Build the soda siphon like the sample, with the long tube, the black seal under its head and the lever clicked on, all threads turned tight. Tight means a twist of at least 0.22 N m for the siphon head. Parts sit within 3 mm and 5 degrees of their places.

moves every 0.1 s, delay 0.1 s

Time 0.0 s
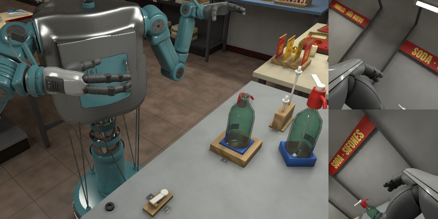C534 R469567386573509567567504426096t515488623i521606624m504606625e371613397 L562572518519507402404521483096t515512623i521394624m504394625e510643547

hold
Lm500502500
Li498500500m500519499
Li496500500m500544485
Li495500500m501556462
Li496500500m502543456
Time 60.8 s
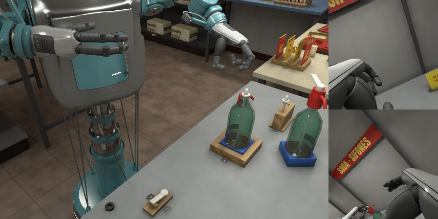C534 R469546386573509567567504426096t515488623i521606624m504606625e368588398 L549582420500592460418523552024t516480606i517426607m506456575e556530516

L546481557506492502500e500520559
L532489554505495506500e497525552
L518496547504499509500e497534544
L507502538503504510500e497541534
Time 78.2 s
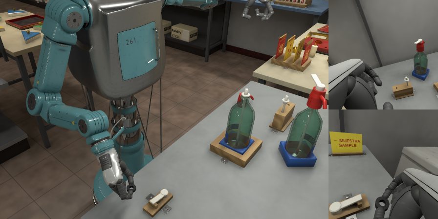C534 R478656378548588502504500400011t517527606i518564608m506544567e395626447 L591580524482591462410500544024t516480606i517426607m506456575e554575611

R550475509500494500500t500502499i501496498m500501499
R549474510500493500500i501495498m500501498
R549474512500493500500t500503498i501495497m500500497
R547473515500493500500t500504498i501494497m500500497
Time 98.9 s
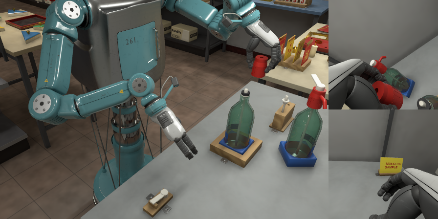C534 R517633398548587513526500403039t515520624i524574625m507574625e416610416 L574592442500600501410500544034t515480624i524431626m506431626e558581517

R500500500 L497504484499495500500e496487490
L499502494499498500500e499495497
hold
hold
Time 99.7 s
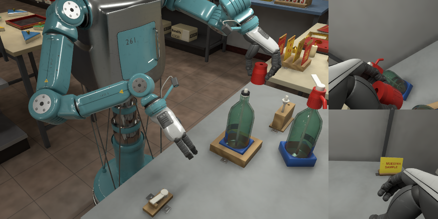C534 R517633398548587513526500403039t515520624i524574625m507574625e416610416 L571595436500600500408500538034t515480624i524431626m506431626e556575513

L482519507e507501510
L487520505e506500508
L494519502e505499506
L498517500e504499505
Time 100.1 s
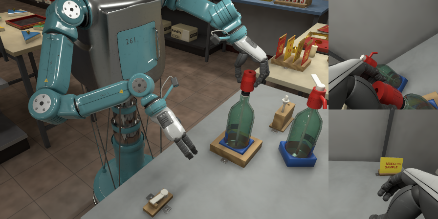C534 R517633398548587513526500403039t515520624i524574625m507574625e416610416 L565603439500600500408500538034t515480624i524431626m506431626e559576517

L500513500e503500503
L501509500e501501502
L500507500
hold
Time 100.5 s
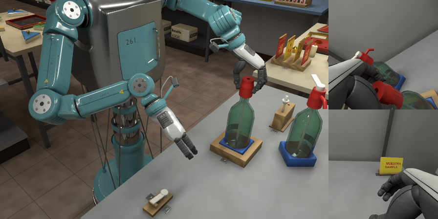C534 R517633398548587513526500403039t515520624i524574625m507574625e416610416 L565608439500600500408500538034t515480624i524431626m506431626e560576518

hold
hold
hold
L500502500500509501500
L500502500500525501500
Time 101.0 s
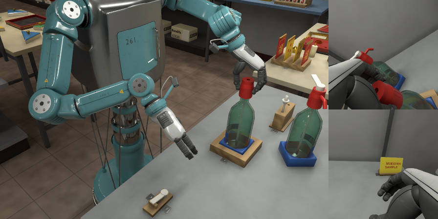C534 R517633398548587513526500403039t515520624i524574625m507574625e416610416 L565608439500600500408500539034t515480624i524431626m505431626e560576518

L499503500500539500500
L499503500500548500500
L499503500501553501500
L499503500501554501500
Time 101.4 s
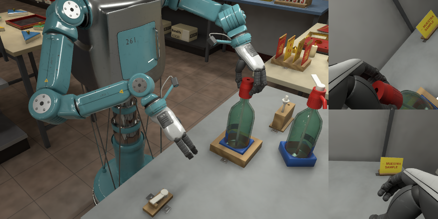C534 R517633398548587513526500403039t515520624i524574625m507574625e416610416 L565608439500600500444500583034t515479624i524430626m505431626e565577528

L499503500500554501500
L498502500500553501500
L499502500500548500500
L499502500500540500500
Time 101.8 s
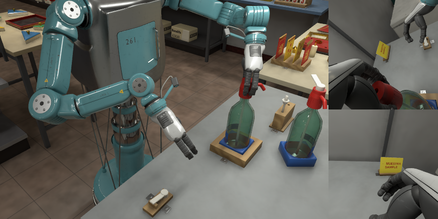C534 R517633398548587513526500403039t515520624i524574625m507574625e416610416 L565608439500600500516500599034t515480624i524431626m505431626e568576532

L499502500500528500500
L499502500500515501500
hold
hold
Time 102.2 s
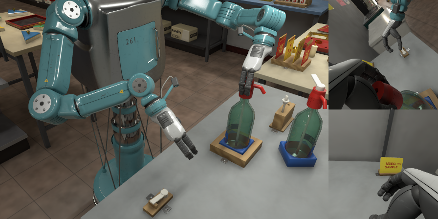C534 R517633398548587513526500403039t515520624i524574625m507574625e416610416 L565608439499600500547501588034t515480624i524431626m505431626e565575527

L499501500t501479495i499511497m501510497
Lt500491499i500504499m500504499
Lt500501500i500499500m499500500
Lm499499500
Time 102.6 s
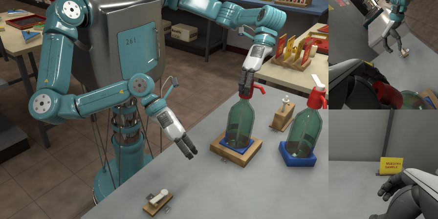C534 R517633398548587513526500403039t515520624i524574625m507574625e416610416 L565608438499600500547501588036t514481624i524430626m505430626e565575526

Lt500501500i500498500m500498500
Lt501501500i500497500m500498500
Lt501504500i500495500m500495500
L500500500499500500500t501509500i500489500m501489500
L500494501493500503500t500513500i500485500m501485500
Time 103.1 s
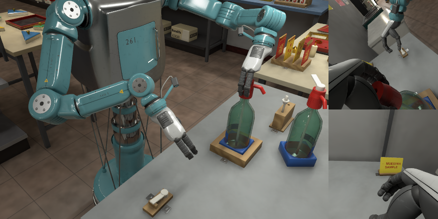C534 R517633398548587513526500403039t515520624i524574625m507574625e416610416 L564608439499600500548500588043t515484624i524426626m505426626e565575526

L501489503487500506500t500516500i500483500m501483500
L502487505484500508500i500487500m501486500
L502487504483500509500t500506500
L502488503483500509500
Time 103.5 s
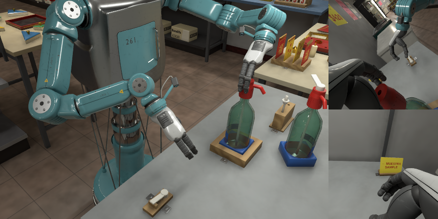C534 R517633398548587513526500403039t515520624i524574625m507574625e416610416 L565604439490598482547520586078t515500625i524407626m506407626e567579533

L503490502484499508500m500499499
L509493497489492505500
L516498488496485502500
L520499478499482500500
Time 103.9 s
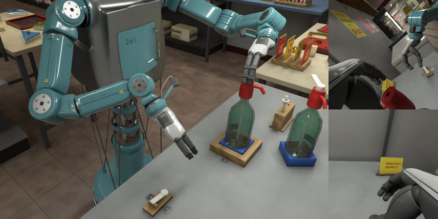C534 R517633398548587513526500403039t515520624i524574625m507574625e416610416 L567600438484591463537540583080t515501625i524406626m506406625e567586540

L518500469500481499500
L507500461500480499500
L492501459500480499500
L475501468500481499500
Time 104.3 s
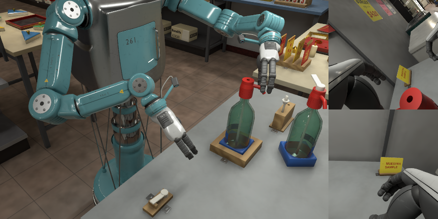C534 R517633398548587513526500403039t515520624i524574625m507574625e416610416 L572600424495592461513540591081t515501624i524406626m506405625e566584534

L463501484500481499500
L461501506499481500500t501498500
L467500525499481500500t502498500
L485500540499481500500
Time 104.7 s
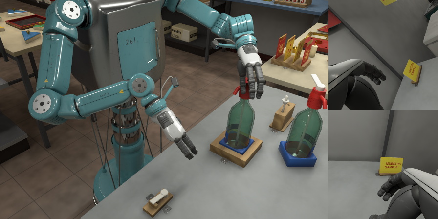C534 R517633398548587513526500403039t515520624i524574625m507574625e416610416 L559601421506592461489540591079t514500624i524406626m506405625e563587530

L502499546499484500500t502501500e506512533
L521500541500490500500e510502537
L535501529t501503499
L544501509
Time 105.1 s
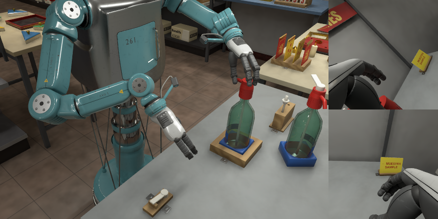C534 R517633398548587513526500403039t515520624i524574625m507574625e416610416 L562600438514591461472541587078t517499625i524406626m506405625e565593543

L545501490t499503499
L534500471t498502500
L518499459t497501500
L496500455t497499501
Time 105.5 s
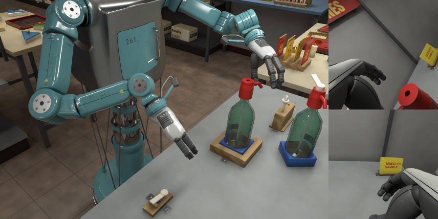C534 R517633398548587513526500403039t515520624i524574625m507574625e416610416 L578601432513592462472540587082t517503624i524406626m506405625e567589543

L478500460t497498501
L463500476t499497501
L455500494499500500500t500496501
L458501515e499512509
